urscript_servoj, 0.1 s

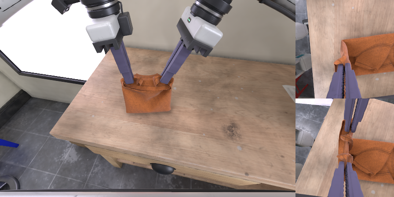R joints 94 35 -72 101 -71 90 -19, 420 -51 339, -7 37 -92, 100 0 -7, 5. L joints 95 27 -71 97 104 -102 -15, 420 56 337, -7 -18 -98, 100 0 -7, 4. Torso joints 349. Base. Head 0 52. Camera 145 0 590, 62 0 -79, 0 -100 0
servoj([1.6437, 0.6075, -1.2599, 1.7666, -1.2336, 1.5685, -0.3367]) # right
rq_move(245) # right
servoj([1.6612, 0.4635, -1.2419, 1.6929, 1.8212, -1.7743, -0.2646]) # left
rq_move(247) # left
set_torso([0.349])
set_base([0.000, 0.000, 0.0000])
set_head([0.0015, 0.9066])

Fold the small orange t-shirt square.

servoj([1.6315, 0.5887, -1.2691, 1.7102, -1.2473, 1.5714, -0.3781]) # right
rq_move(255) # right
servoj([1.6493, 0.4491, -1.2513, 1.6356, 1.8019, -1.7751, -0.3118]) # left
rq_move(254) # left
set_head([0.0025, 0.9065])
